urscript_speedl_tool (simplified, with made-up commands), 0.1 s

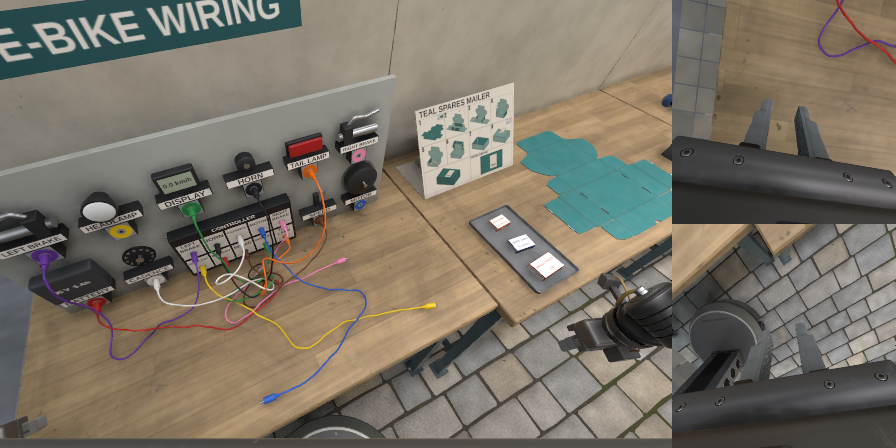R 488 643 195, -1 100 10, 99 0 10, 28. L -551 650 51, -17 90 40, 92 0 39, 28. Base. Head 0 52. Camera 1595, 0 78 62, 100 0 0

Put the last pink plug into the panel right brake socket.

right: speedl(in_tool([0.001, -0.009, 0.001, 0.00, 0.00, 0.00]), a=5)
right: rq_move(189)
left: speedl(in_tool([0.000, 0.000, 0.000, 0.00, 0.00, 0.00]), a=5)
left: rq_move(191)
set_base([0.000, 0.000, 0.44])
set_head([0.00, 0.00])
